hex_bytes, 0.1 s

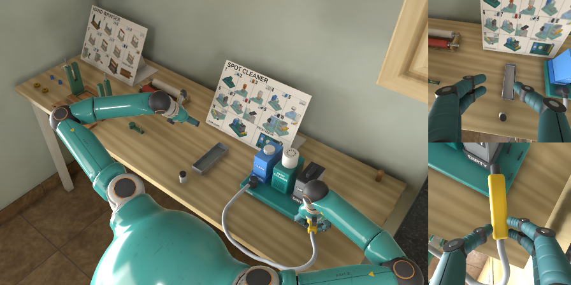R 323 1101 767, 16 96 21, 98 -13 -17, 21, tips 0 -19 145, 12 20 146, -12 20 146. L -93 975 1142, 34 78 53, 84 1 -55, 46, tips 0 32 145, 12 -31 147, -12 -31 146. Base. Camera 1219, 0 69 72, 100 0 0

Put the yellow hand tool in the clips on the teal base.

8147F27F87B07D4940F23800800800800800800800800800800800800800800800A39800800800800800800800800800800800800
